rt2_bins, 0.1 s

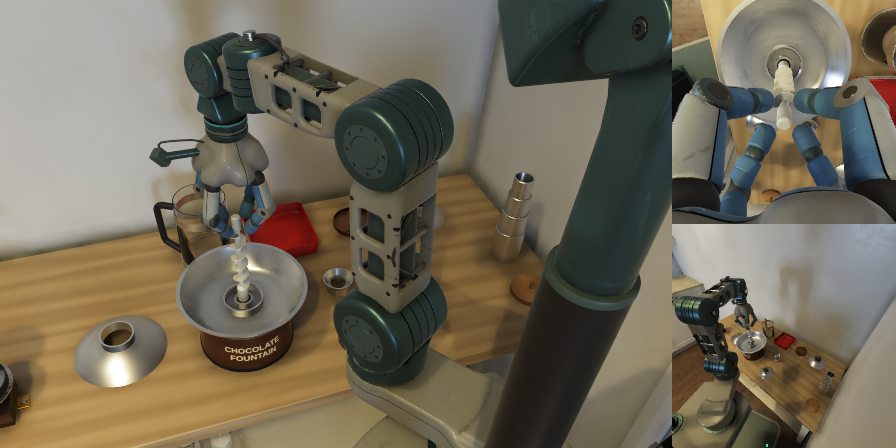R 516 134 282, 0 0 -100, 48 -88 0, 32, tips 0 -26 157, 25 0 157, 0 25 157, -25 0 157. Camera -186 433 914, 62 -44 -65, -56 -83 2

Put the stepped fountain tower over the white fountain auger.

0 128 128 128 128 128 128 203 128 128 128 128 128 128 128 128 128 128 128 128
